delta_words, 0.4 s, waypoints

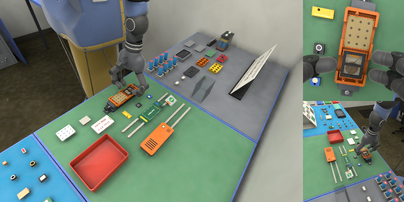R -61 482 485, -12 98 -15, -83 -2 56, 48, tips 0 -36 159, 15 35 160, -15 35 160. Camera 1325, 6 75 66, 100 -8 0

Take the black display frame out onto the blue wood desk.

R right 1 down 8 near 1 close 7t500504500i500497499m500497499
